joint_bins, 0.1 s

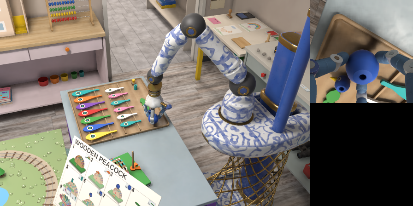R joints 27 37 -10 121 16 23 -51, 374 -229 40, 0 0 -100, 100 1 0, 47, tips 0 -30 146, 28 16 146, -28 17 146. Torso joints 548. Base. Camera 836 960 1140, -29 -73 -62, -94 35 2

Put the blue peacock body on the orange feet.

127 125 127 128 127 130 129 58 128 128 128 128 128 128 128 128 128 128 128 128 128
